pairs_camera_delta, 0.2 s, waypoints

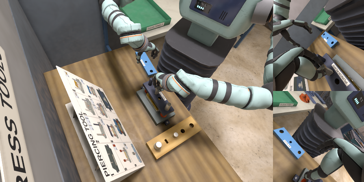R 43 -147 749, -9 53 85, 87 -37 32, 65, tips 13 1 104, 20 78 106, 5 78 105. L 97 -15 724, -10 51 85, 47 78 -41, 9, tips 12 -28 104, 19 -50 105, 5 -50 105. Base. Camera 741, 9 -53 -85

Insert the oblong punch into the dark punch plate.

R: position x=+0 y=+1 z=+0 rotation rx=+0.0 ry=-0.5 rz=-0.3 grip=-1 thumb thumb_x=+0 thumb_y=+0 thumb_z=+0 index index_x=+0 index_y=+0 index_z=+0 middle middle_x=+0 middle_y=+0 middle_z=+0 | L: position x=+2 y=+1 z=+2 rotation rx=+0.1 ry=+0.0 rz=+0.1 grip=-9 thumb thumb_x=+2 thumb_y=-12 thumb_z=-3 index index_x=-1 index_y=+7 index_z=-3 middle middle_x=+0 middle_y=+7 middle_z=-3 | base forward=+0 left=+0 turn_left=+0.1
